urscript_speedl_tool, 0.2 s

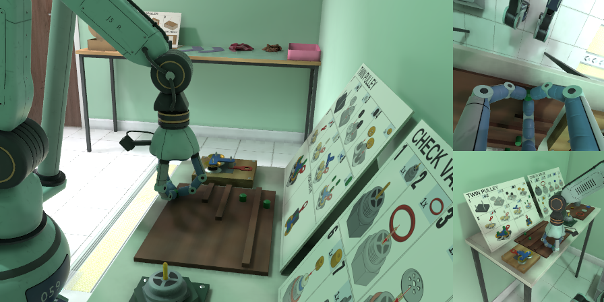R -93 386 790, 1 100 0, 40 -1 92, 8, tips 0 -13 131, 10 6 131, -11 6 131. Base. Camera 397, 1 34 94, 100 -3 0

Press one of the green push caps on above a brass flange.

speedl(in_tool([0.000, 0.000, -0.010, 0.00, 0.00, 0.00]), a=5)
rq_move(255)
set_thumb([0.000, 0.000, 0.000])
set_index([0.000, 0.000, 0.000])
set_middle([0.000, 0.000, 0.000])
set_base([0.000, 0.000, 0.00])
